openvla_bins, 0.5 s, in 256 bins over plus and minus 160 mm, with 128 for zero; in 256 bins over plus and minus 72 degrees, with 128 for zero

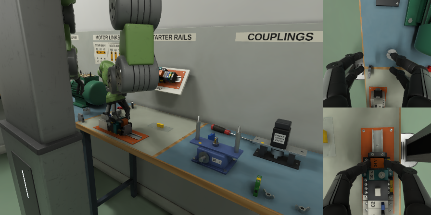R -199 61 1020, 26 96 10, -61 24 -75, 21, tips 19 -18 146, 18 19 147, -18 59 149, -18 -60 149. L -530 -84 1232, -2 95 30, 62 -22 75, 61, tips 19 38 147, 18 -39 147, -18 -39 147, -18 38 147. Base. Camera 439, 1 -95 -30

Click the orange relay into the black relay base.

127 139 131 129 128 128 12 128 128 128 128 128 128 128 128 128 128 128 128 128 128 128 128 128 128 124 128 128 128 128 128 128 128 128 128 128 128 128 128 128 128
